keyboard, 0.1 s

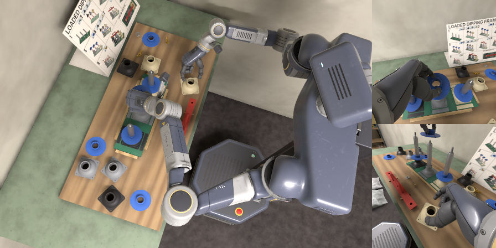R 148 1243 643, 11 87 -49, -98 0 -22, 35, tips 15 12 125, 15 81 125, 6 43 74, -10 40 66, -22 39 59. L -63 1106 493, 6 87 49, 99 0 -13, 16, tips 15 -25 124, 15 -68 125, 6 -45 63, -11 -42 56, -22 -41 51. Base. Camera 1343, 9 94 32, 100 -10 0

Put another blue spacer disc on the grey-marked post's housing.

L> d1 f7 x15
